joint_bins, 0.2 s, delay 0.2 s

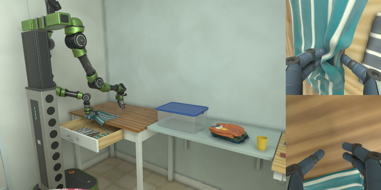R joints -4 21 60 43 -62 88, 642 -119 853, 21 0 -98, -22 -97 -5, 35, tips 0 -27 146, 12 26 147, -12 26 147. L joints -46 -8 84 2 -79 46, 377 -5 789, 61 0 -80, -80 0 -61, 29, tips 0 23 144, 12 -23 145, -12 -24 145. Torso joints 759. Base. Camera -866 -1597 1400, 77 61 -20, 62 -79 -2

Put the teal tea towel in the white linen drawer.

128 128 128 128 128 128 72 128 128 128 128 128 128 128 128 128 127 127 128 126 129 129 0 128 128 130 128 128 129 128 128 129 128 128 128 128
